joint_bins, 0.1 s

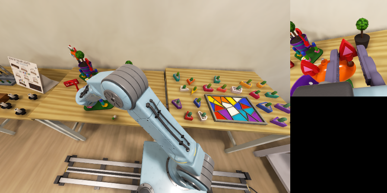R joints -62 40 5 92 -131 82 111, 479 520 301, 99 6 -9, 6 -100 0, 30. Torso joints 513. Base. Camera 16 192 695, 63 6 -78, 10 -100 0

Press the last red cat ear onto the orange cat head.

128 128 128 128 128 128 128 71 128 128 128 128
